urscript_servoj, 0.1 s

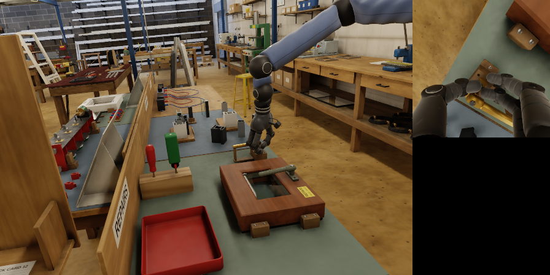R joints 100 65 -123 104 -69 -12 74, 673 -574 -10, 5 -17 -98, 60 79 -10, 3, tips 0 -11 159, 15 20 166, -15 9 160. Torso joints 803. Base. Camera 615 600 494, 23 -91 -35, -97 -21 -9
servoj([1.7393, 1.1388, -2.1425, 1.8140, -1.2092, -0.2015, 1.2994])
rq_move(250)
set_thumb([0.000, -0.011, 0.159])
set_index([0.015, 0.020, 0.166])
set_middle([-0.015, 0.009, 0.160])
set_torso([0.803])
set_base([0.000, 0.000, 0.0000])

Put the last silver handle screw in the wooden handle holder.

rq_move(255)
set_thumb([0.000, -0.009, 0.158])
set_middle([-0.015, 0.006, 0.158])
set_base([0.000, 0.000, -0.0001])
